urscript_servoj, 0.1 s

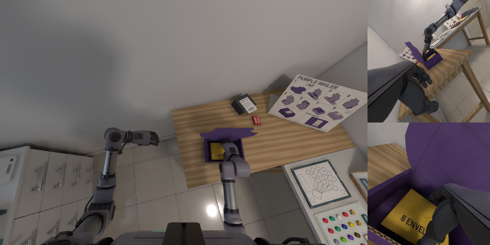R joints -26 -3 114 -2 -49 -2, 337 -257 39, 5 0 -100, 100 0 5, 96, tips 14 -17 120, 25 100 126, 5 104 126, -16 104 122, -38 96 106. L joints -3 19 111 71 -94 -71, 363 192 121, 0 -26 -96, -3 96 -26, 42, tips 15 -19 125, 23 -75 126, 5 -75 125, -13 -75 122, -34 -76 109. Torso joints 569. Base. Head 0 69. Camera 216 0 856, 36 0 -93, 0 -100 0
servoj([-0.4524, -0.0569, 1.9961, -0.0336, -0.8490, -0.0278]) # right
rq_move(0) # right
set_thumb([0.014, -0.017, 0.120]) # right
set_index([0.025, 0.100, 0.126]) # right
set_middle([0.005, 0.104, 0.126]) # right
set_ring([-0.016, 0.104, 0.122]) # right
set_little([-0.038, 0.096, 0.106]) # right
servoj([-0.0528, 0.3300, 1.9438, 1.2467, -1.6398, -1.2423]) # left
rq_move(144) # left
set_thumb([0.015, -0.019, 0.125]) # left
set_index([0.023, -0.075, 0.126]) # left
set_middle([0.005, -0.075, 0.125]) # left
set_ring([-0.013, -0.075, 0.122]) # left
set_little([-0.034, -0.076, 0.109]) # left
set_torso([0.569])
set_base([0.000, 0.000, 0.0000])
set_head([0.0010, 1.2000])

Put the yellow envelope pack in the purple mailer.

servoj([-0.4522, -0.0578, 2.0045, -0.0335, -0.8583, -0.0288]) # right
set_thumb([0.014, -0.019, 0.119]) # right
set_index([0.026, 0.108, 0.123]) # right
set_middle([0.005, 0.108, 0.124]) # right
set_ring([-0.016, 0.109, 0.121]) # right
set_little([-0.039, 0.099, 0.105]) # right
set_middle([0.005, -0.076, 0.125]) # left
set_ring([-0.013, -0.076, 0.122]) # left
set_head([-0.0005, 1.2000])
